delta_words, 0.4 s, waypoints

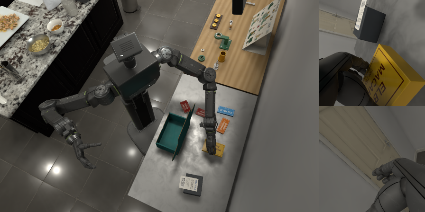R -356 925 216, 97 20 -16, -19 15 -97, 81, tips 13 -10 103, 18 89 104, 3 90 105, -11 90 102, -24 88 86. L 233 1467 381, 42 88 -22, 39 4 92, 81, tips 12 8 104, 18 -88 104, 4 -86 105, -10 -81 102, -23 -81 89. Base. Camera 1549, -8 90 43, 100 9 0

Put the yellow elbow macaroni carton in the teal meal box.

R away 1 tipaway 0 L left 62 up 122 away 14 tipaway 4 cw 17 tipleft 1 close 13t500485503i499507502m499509500r500500500l500500500
